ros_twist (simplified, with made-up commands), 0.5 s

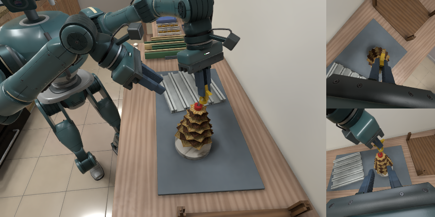R 589 122 334, 41 58 -70, 82 -57 1, 34. L 665 221 298, 32 -6 -95, -16 -99 0, 9. Base. Camera 876 -109 635, -52 44 -73, 67 74 -4

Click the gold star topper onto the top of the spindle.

right_twist: {linear: {x: 0.000, y: 0.000, z: 0.000}, angular: {x: 0.00, y: 0.00, z: 0.00}}
right_gripper: {position: 0.034}
left_twist: {linear: {x: -0.020, y: -0.002, z: -0.006}, angular: {x: 0.00, y: 0.00, z: 0.00}}
left_gripper: {position: 0.000}
cmd_vel: {linear: {x: 0.000, y: 0.000}, angular: {z: 0.000}}
